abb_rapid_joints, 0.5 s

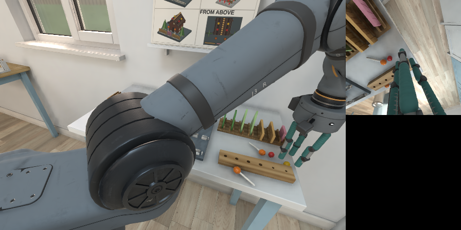R joints 52 -10 55 67 -19 68 -71, 505 -442 862, 0 0 -100, 17 -99 0, 37. Torso joints 734. Base. Camera 48 -207 1248, 77 29 -56, 36 -93 1
MoveAbsJ [52.3,-10.0,54.6,66.9,-18.8,68.4,-70.7], vmax, fine, tool0;
g_MoveTo 36.7;
Set_torso [734.3];
Set_base [0.0,0.0,0.0];

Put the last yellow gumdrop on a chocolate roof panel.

MoveAbsJ [52.3,-10.0,56.4,67.8,-17.8,65.2,-69.6], vmax, fine, tool0;
Set_base [0.0,-0.1,0.0];
